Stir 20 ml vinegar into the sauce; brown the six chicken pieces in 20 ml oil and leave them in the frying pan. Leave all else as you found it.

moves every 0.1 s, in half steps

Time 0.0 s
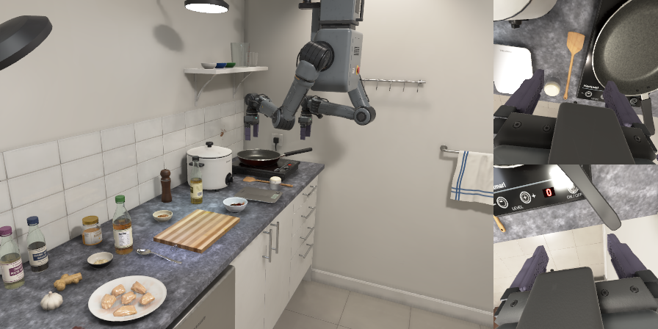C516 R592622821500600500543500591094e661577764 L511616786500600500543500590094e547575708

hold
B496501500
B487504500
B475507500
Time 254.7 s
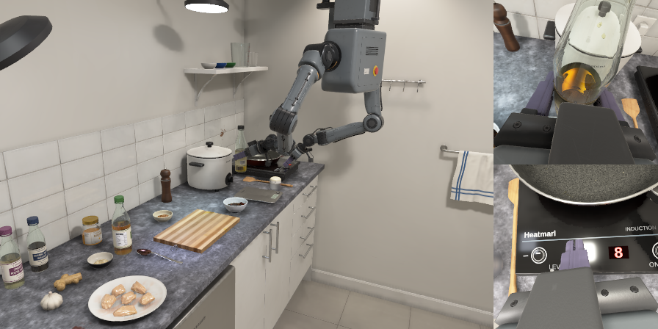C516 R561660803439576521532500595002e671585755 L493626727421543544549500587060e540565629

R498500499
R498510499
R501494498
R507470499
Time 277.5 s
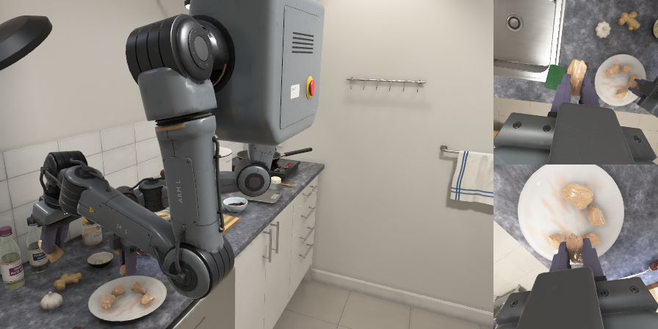C516 R419651500497600501437497578022e509585515 L392610452467593517545500589018e484587399

R503404527502568505500
R503420523502556504500
R501442514502540501500
R500470509500522500500
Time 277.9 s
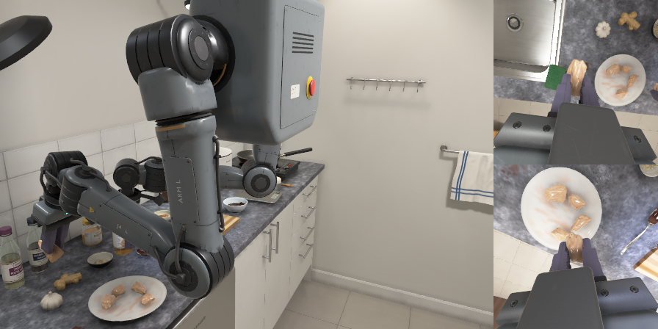C516 R420634505495600504475495597022e512586516 L392610452466593517545500589018e484587399

hold
R500500500
hold
R500500500502500501497
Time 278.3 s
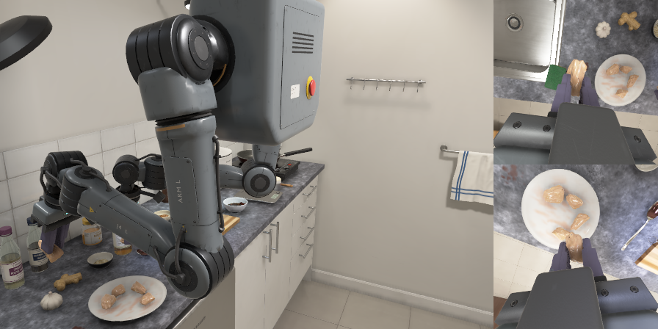C516 R420633505495600504478495597022e512586516 L392610452466593517545500589018e484587399

R500500500502500501496 B501498500
R500500500500500500509 B502494499
R499500502500500500509 B503490498
R502500501500500500497 L501500503 B504486497
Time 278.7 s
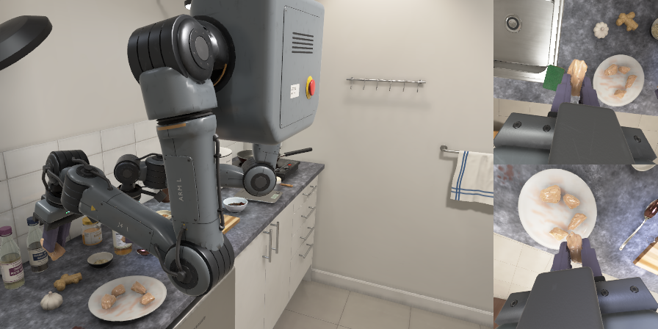C516 R420633508495600505478494597021e512586519 L392610455466593517545500589018e484587401

B506482496
B507478495
B508474494
B509470494
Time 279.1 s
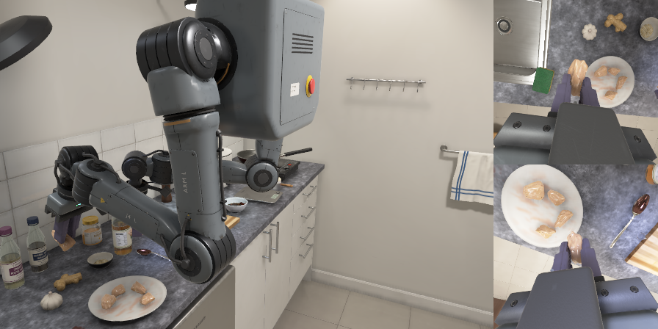C516 R422633519495600505479494598019e515586529 L394610466467593517547500588018e484587412

B510467493
B511463492
B513460491
B514457491
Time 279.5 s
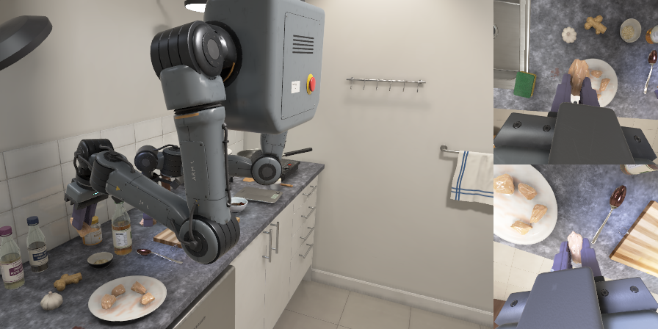C516 R426633538495600505482495598019e519586545 L397610486467593518549500587018e486587429

B515453490
B515450489
B516448489
B517445489
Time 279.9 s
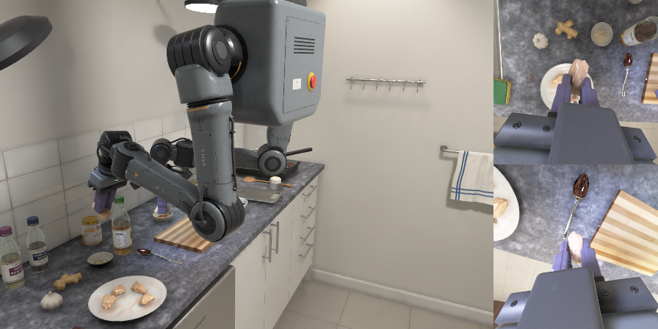C516 R432633560495600505485494599019e525586567 L400610509468593519551500586018e488587452

B518442488
B518440487
B519438486
R500500500 B519436486
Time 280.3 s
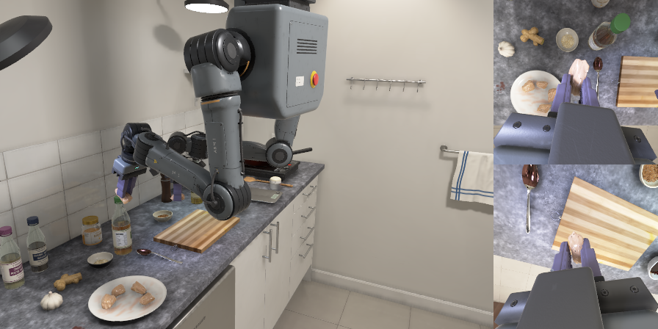C516 R441633593495600505489495599019e534586594 L407610544469593521555500584018e492587481

B520435486
B520433486
B521432486
B521431485
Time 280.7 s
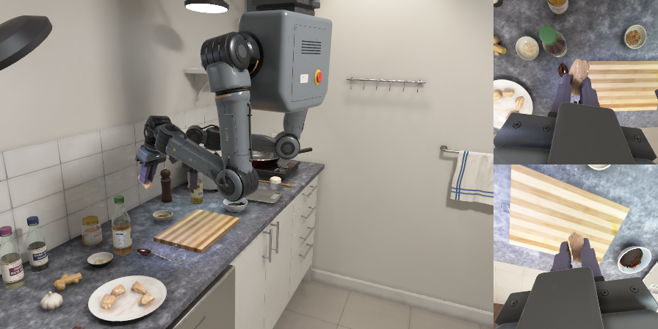C516 R452633627496600505493495600019e544586624 L416610579470593522559500581018e498587512

B521430485
B522429485
B522429485
B519429485
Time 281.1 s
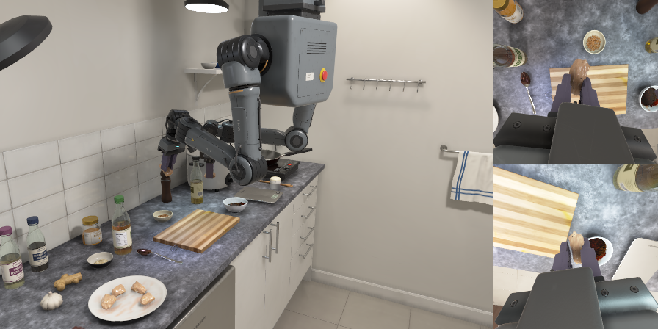C516 R465633663496600506498494600019e557586654 L427610616471593523562500578018e506587545

B516428485
B515428485
B516429485
B517430485
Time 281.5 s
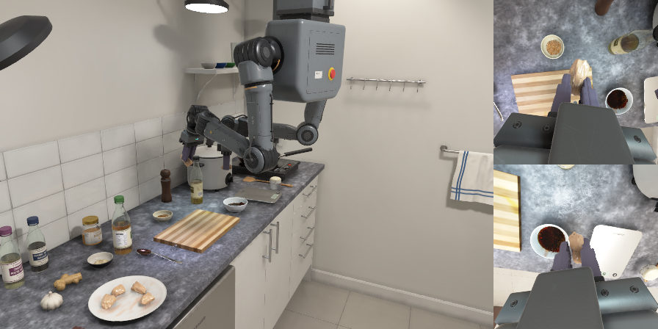C516 R482633696496600506503495600019e574586683 L442610651472593525566500575018e517587576

B517432486
B518433486
B518435486
B518437486
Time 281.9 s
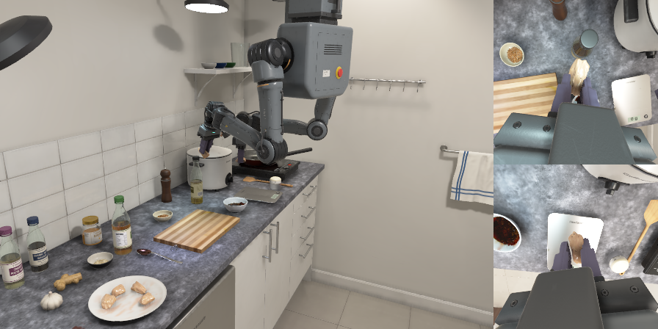C516 R498633727496600506507494600019e590586710 L456610684473593526569500572018e529587606

B519439487
B518441488
B517443488
B517446488
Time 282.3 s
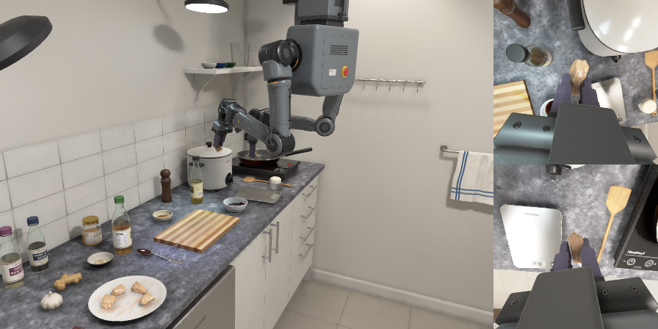C516 R513633755497600506511494599019e604586735 L470610713474593527572500570018e539587633

B516449489
B515452490
B514455490
B513458491
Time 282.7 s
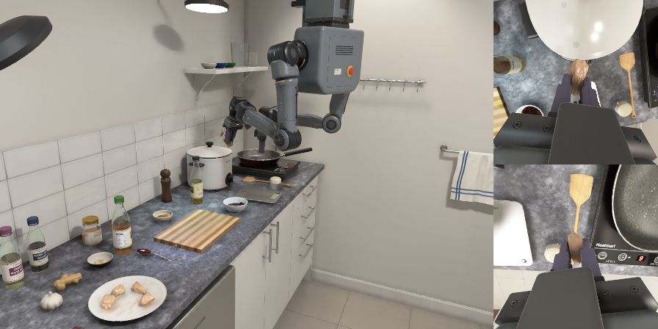C516 R525633774497600506514495599019e616586754 L480610734475593528574500567018e548587654

B512461492
B511465493
B510469493
B508472494
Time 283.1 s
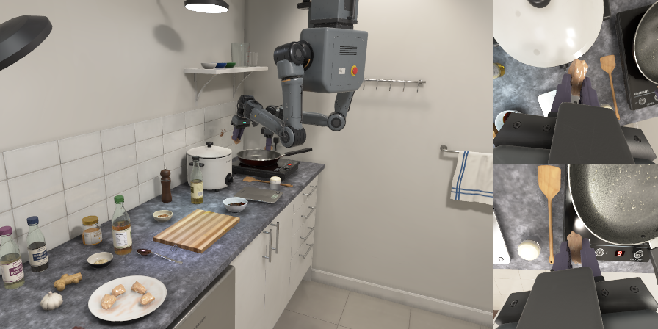C516 R536633793497600506516495598019e626586768 L490610754475593528576500565018e555587670

B507476495
B506480496
B505484496
B504488497
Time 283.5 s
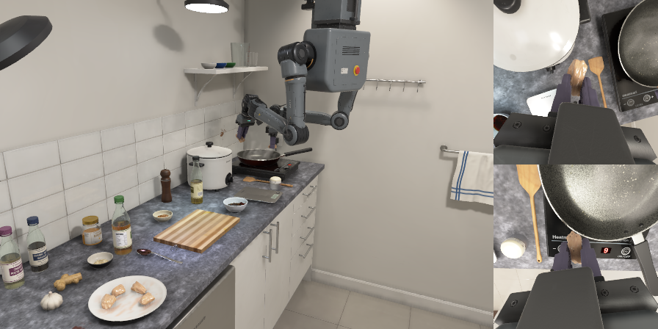C516 R542633802497600506518495598019e631586776 L496610764476593529577500564018e559587679

B503492498
hold
hold
hold
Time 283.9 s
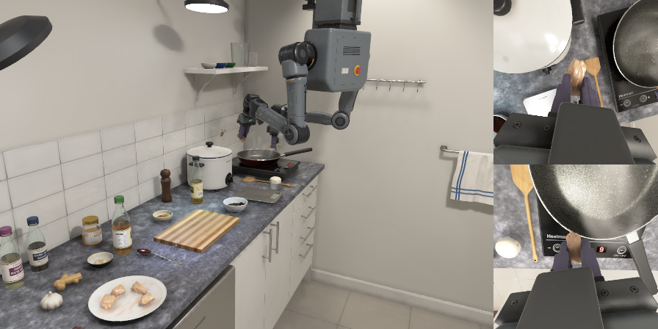C516 R544633804497600506518495598019e633586778 L497610766476593529577500564018e560587681

hold
hold
hold
R480508519500504504500
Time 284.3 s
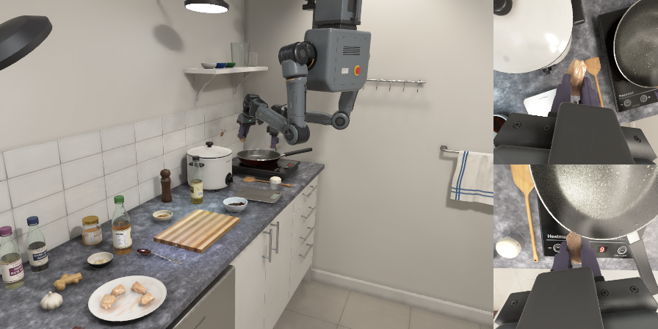C516 R544633804497600506518495598019e633586778 L497610766476593529577500564018e560587681

R459520541501510510500
R440528558502514513500
R429532568501516514500
R425534572502518517500
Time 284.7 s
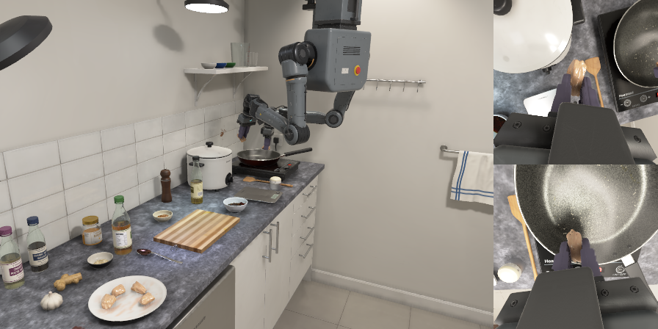C516 R532638816489599507528496596019e623583781 L497610766476593529577500564018e560587681

R427534572505518516500
R431538569503518515500
R435542562504516514500
R452548544504510509500
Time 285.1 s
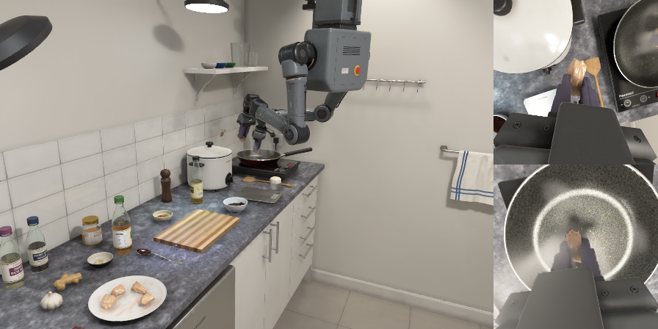C516 R516647831480597512541498591019e609577788 L497610766476593529577500564018e560587681

R471552527502506505500
R481552512
R487544507
R494524503
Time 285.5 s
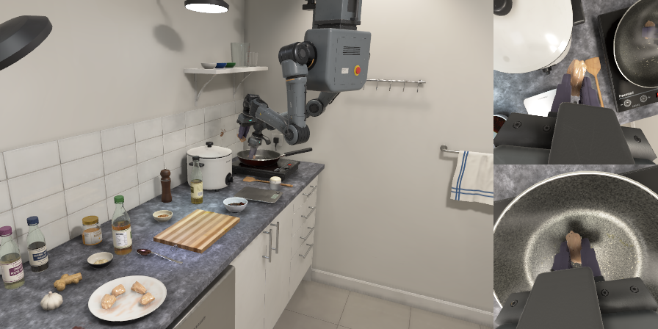C516 R511658835478597513543498590019e600570792 L497610766476593529577500564018e560587681

R499508502
hold
hold
hold
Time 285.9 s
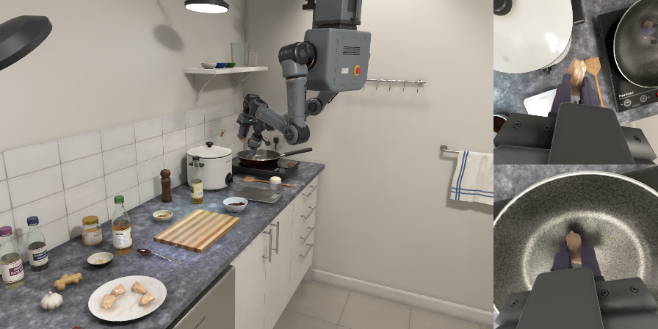C516 R511659835478597513543498590019e599569793 L497610766476593529577500564018e560587681

hold
R500500500500500500521
hold
R500500500
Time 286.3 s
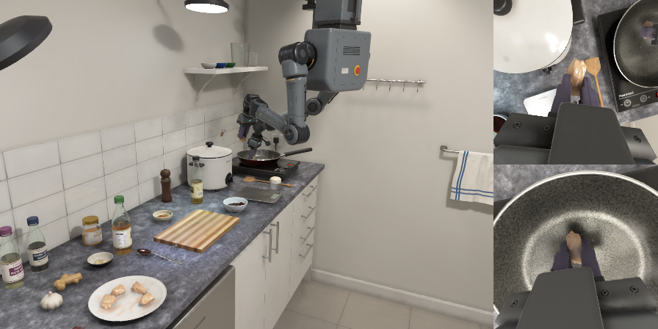C516 R511659835478597513543498590019e599570793 L497610766476593529577500564018e560587681

hold
hold
hold
R500494500 L502502504
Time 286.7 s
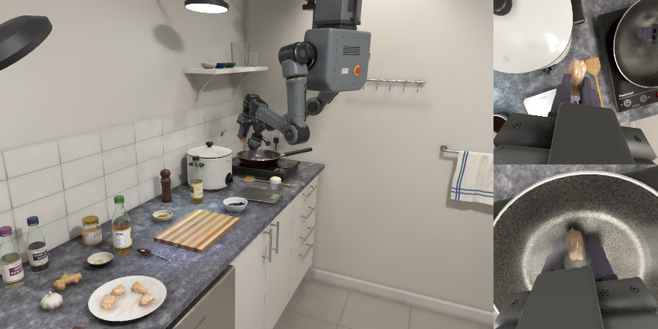C516 R511659835478597513543498590040e599570793 L497610766476593529577500564018e560587681

R500472500 L513514521499496497500
R504448500 L527528543499490493500
R522432501500502500500 L537540560499488490500
R544430500500506500500 L547548572497486489500
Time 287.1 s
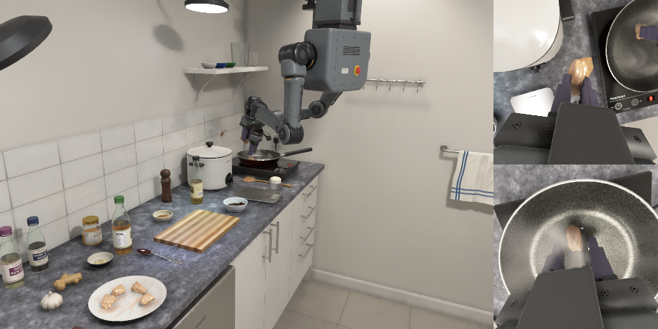C516 R513649835477597513544498590040e605574790 L503615775479594527573497569018e552587682

R572444499499512497500 L551550577498484487500
R590458500498516496500 L551550577500484488500
R598466500497516498500 L551550577500484488500
R598468500498516499500 L549550576500484488500
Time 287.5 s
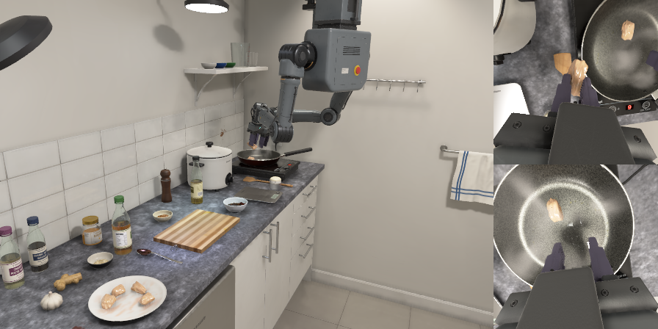C516 R531638835480597514553499585040e622583785 L514627792484596523563492577018e543587692

R598468500499516497500 L550548579500484488500
R600468501498516496500 L552550578501484487500
R600468501497518498500 L550548579501486487500
R599468499497518498500 L549550576500486488500
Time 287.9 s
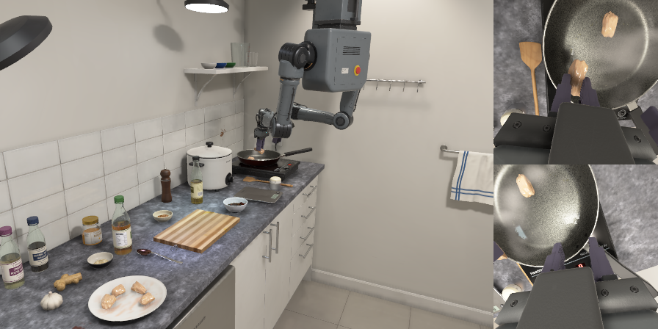C516 R553630835483597515563499578040e638587778 L525638809491597520552487584018e545585708

R598468500497516498500 L545550571501486489500
R594468500497516498500 L538552563502488492500
R581474500498514496500 L524554543501492494500e498480552
R559482501499510497500 L509554526e483484534
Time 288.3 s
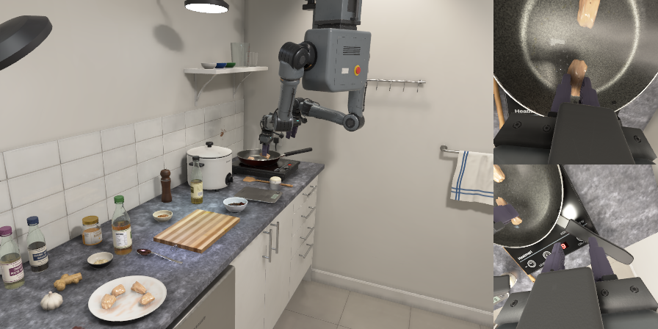C516 R573624834486598515572500570040e650587771 L533650822495598520543484589018e547580723

R530490501 L498550512e481486526
L496542507
L497522505
hold
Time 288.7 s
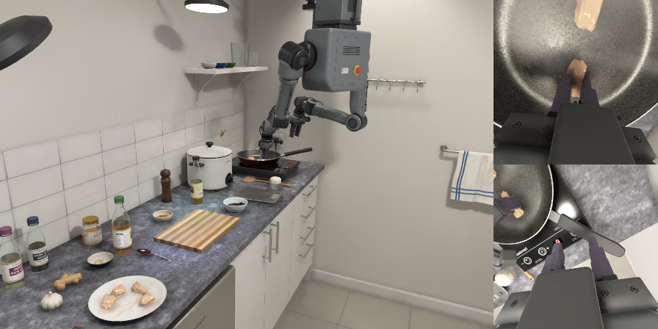C516 R577622835486598515573500568040e652587769 L532658825495598520543484589018e544577728

hold
L499502497
hold
L499502497500500500528
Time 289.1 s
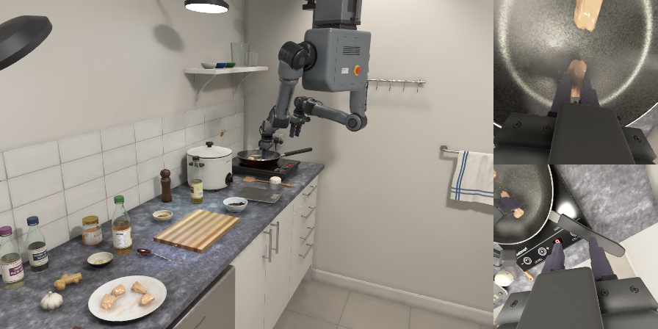C516 R577622835486598515573500568040e652587769 L532658825495598520543483589018e544577728

hold
hold
hold
hold
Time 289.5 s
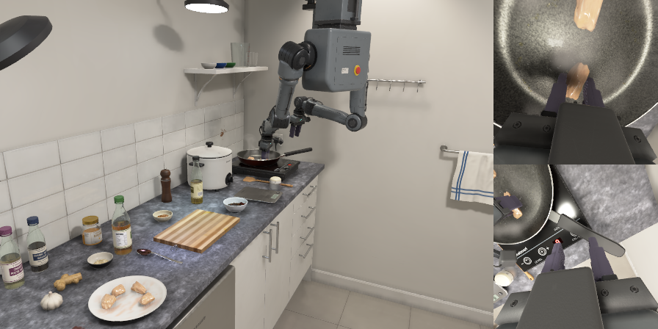C516 R577622835486598515573500568040e652587769 L532658825496598520543483589036e544577728

hold
L500496500
L500474500
L499452497
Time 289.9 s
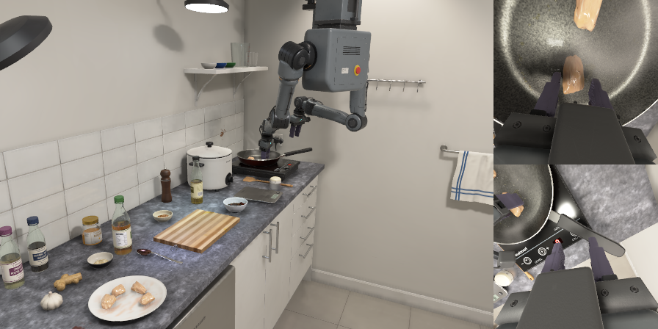C516 R577622835487598515573500568040e652587769 L532657825495598520543484589046e544578727

L498432492501508503500
L494420483499518506500
L488422464498532512500
L481426448498546520500
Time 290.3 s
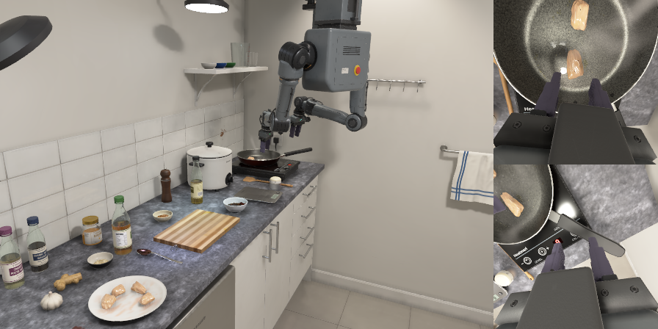C516 R577622835486598515573500568040e652587769 L532642822494598521552485584046e544581719

L482428439499554522500
L482428439498554520500
L481430441498554520500
L480434445499552518500
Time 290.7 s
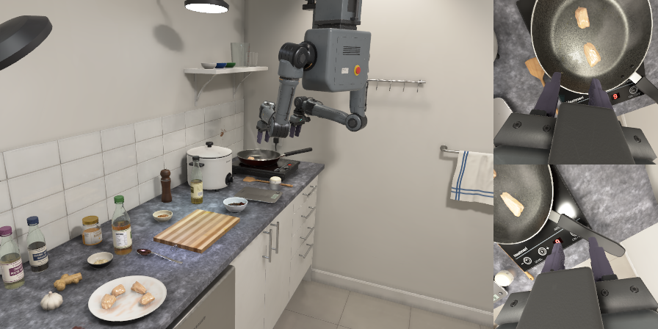C516 R577622835486598515573500568040e652587769 L527626809488596524582496557046e542585705

L486446455499542513500
L493462468500530509500
L495482484499516506500
hold
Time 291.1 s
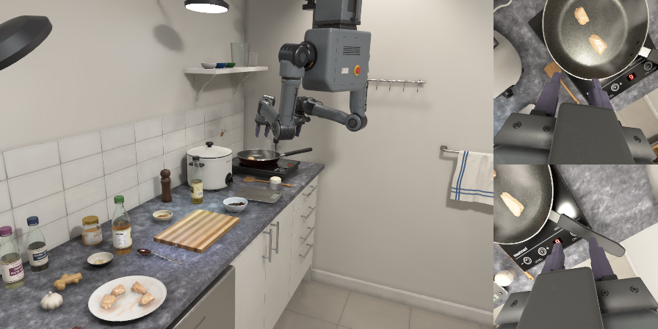C516 R577622835486598515573500568040e652587769 L525615800486595528595504532046e547586700

hold
hold
hold
hold
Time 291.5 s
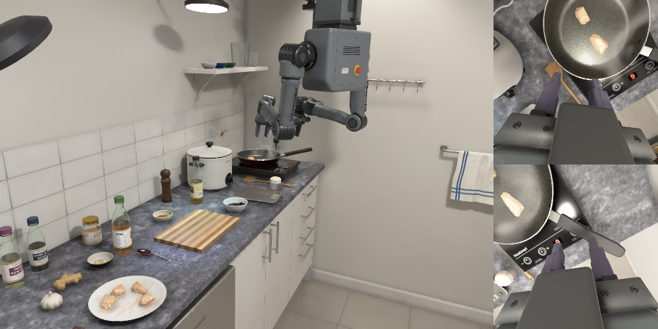C516 R577622835486598515573500568040e652587769 L525615800485595528595505532046e547586700

hold
hold
B499502500
B498505501
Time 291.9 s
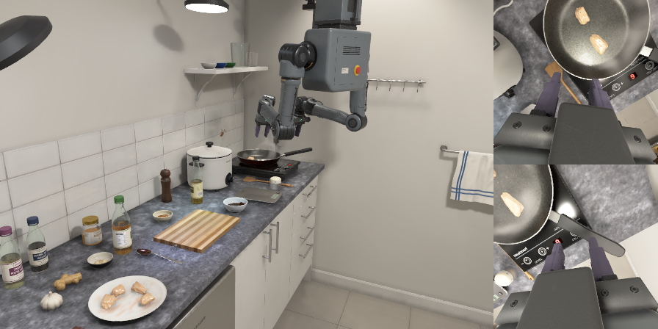C516 R577622834487598515573500568040e652587769 L525615800485595528595505532046e547586700

B497509502
B496513503
B495518504
B494522505
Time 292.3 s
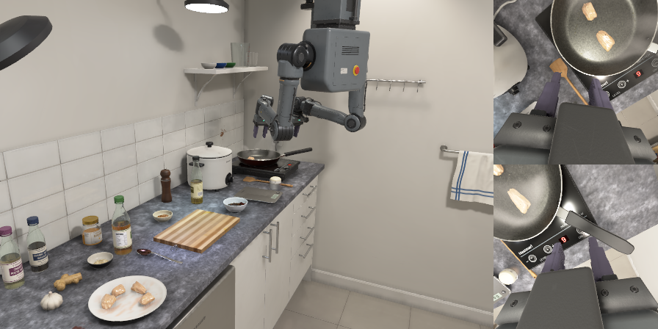C516 R573622829486598515572500569040e649587764 L521615794485595528594505532046e544586695

B492525505
B491529506
B490533507
B489536508
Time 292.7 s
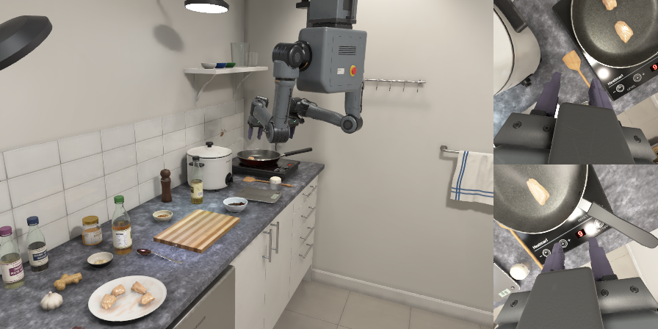C516 R565622819486598514571500570040e641587754 L514615783485595527594505534046e538586682

B487540509
B486543509
B486546510
B484549511
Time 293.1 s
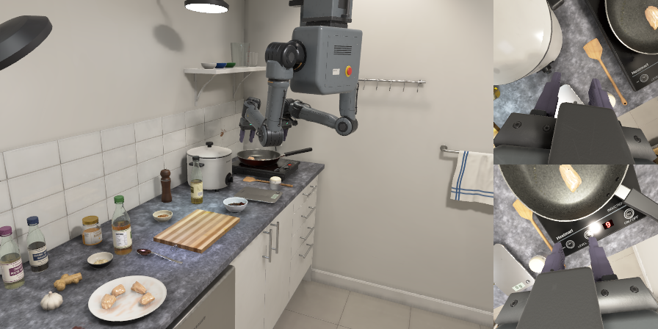C516 R551622799486598514569500572040e630587738 L501615761484595527593505537046e529586663

B481552511
B480554512
B480556513
B480559513
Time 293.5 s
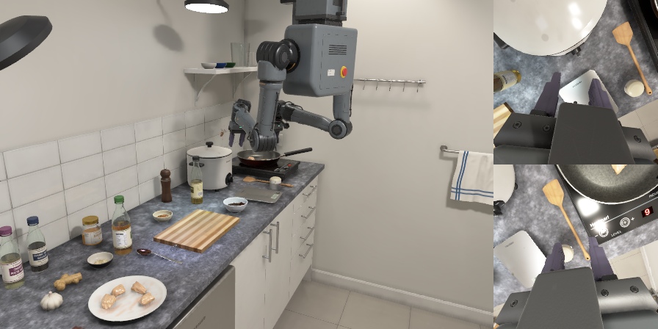C516 R538622778485598514567500575040e617587717 L489615738483595526592505540046e519586638

B480562513
B480564514
B479565514
B479567514
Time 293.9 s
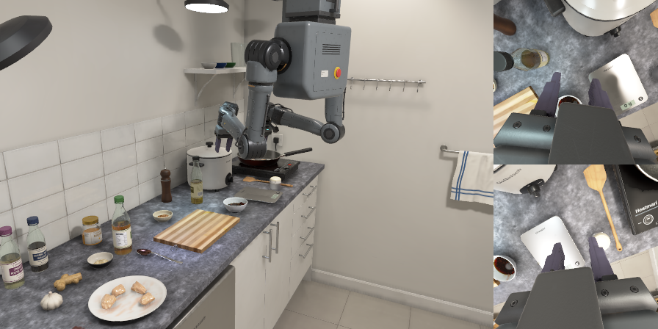C516 R519622746485598513563500578040e602587691 L472615704482595526590505544046e508586609

B479568515
B478569515
B477570515
B477571515
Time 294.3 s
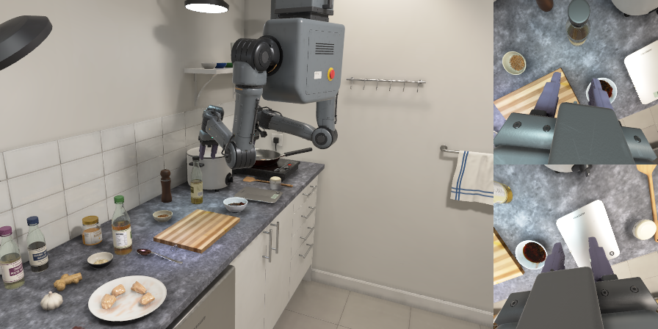C516 R502622714484598512559500580040e587587664 L457615670481595525587505548046e497586577

B478571515
B478570515
B477570516
B477570516
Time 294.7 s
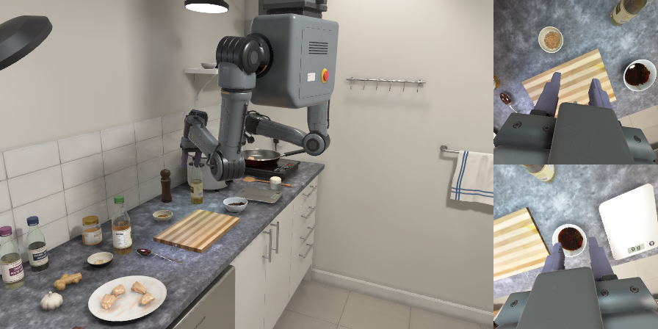C516 R485622681484598511555500583040e574587634 L443615635479595524585505552046e487586543

B478569515
B479568514
B479567514
B479566514
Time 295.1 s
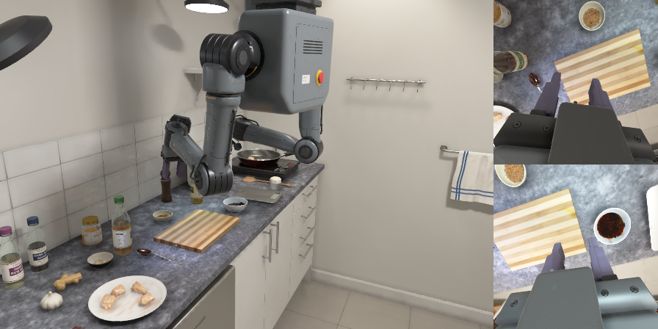C516 R473622651483598511552500585040e561587605 L432615604478595523583505556046e479586510

B479564514
B480563514
B481561513
B482559513
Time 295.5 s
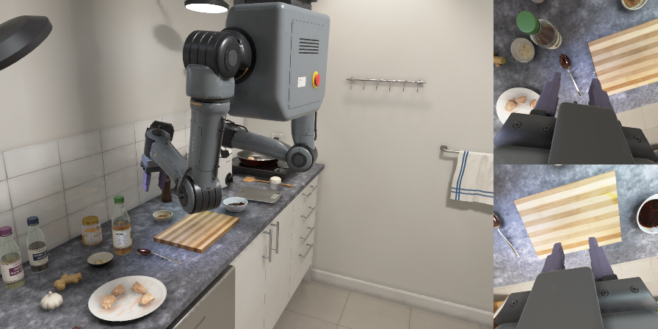C516 R459622616483598510548500588040e551587578 L421615567477595522580505560046e473586479

B482555512
B483553511
B484550511
B485548511
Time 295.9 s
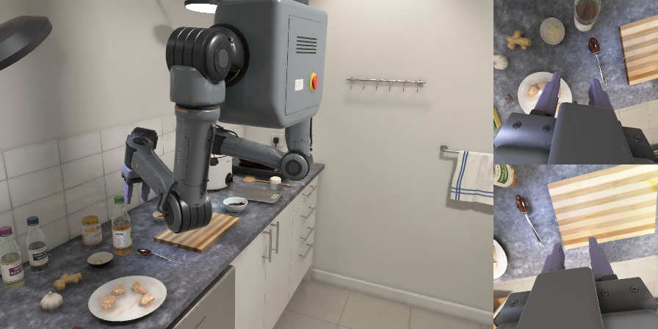C516 R451622589482598509545500589040e544587554 L414615538477595521578505562046e469586453

B486544510
B487541509
B488538508
B489535507
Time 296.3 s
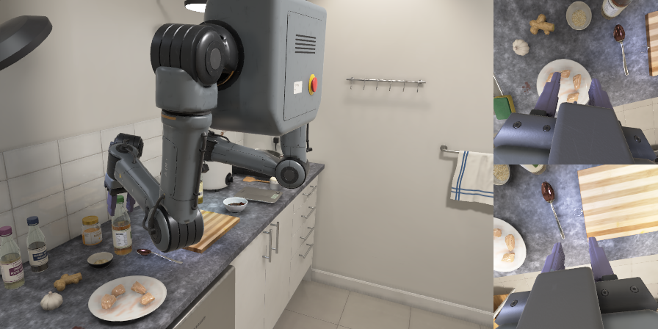C516 R445622568482598509542500591040e539587536 L409615516476595520576505565046e467586433

B491531506
B492527506
B493523505
B494519504
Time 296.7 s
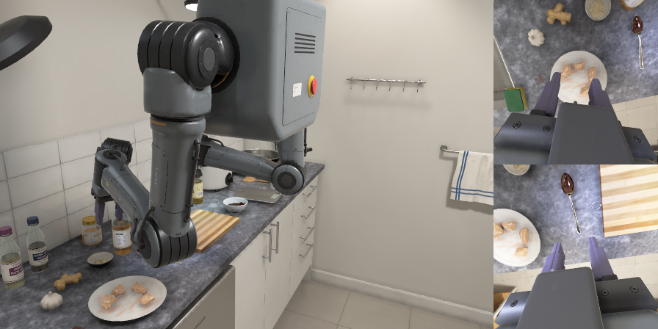C516 R441622554482598508541500591040e535587524 L406615502476595520575505566046e466586419

B495515503
B497511503
B498507502
hold
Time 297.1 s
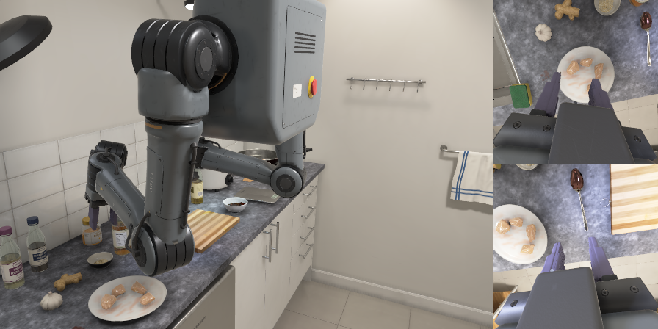C516 R439622548482598508540500592040e534587518 L405615495475595520574505567046e465586413

hold
hold
hold
hold
